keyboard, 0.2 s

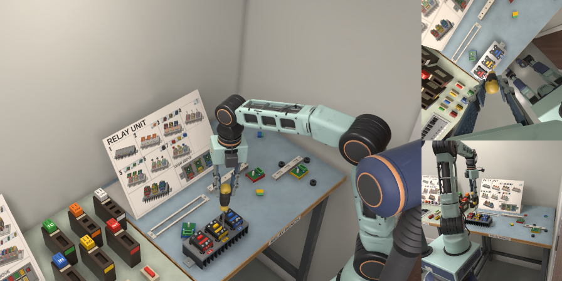R 82 1105 1066, 0 100 -2, 99 1 17, 31. Base. Camera 1382, 2 65 76, 100 -4 0

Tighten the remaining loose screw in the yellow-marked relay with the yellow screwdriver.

> d2 q22 x9
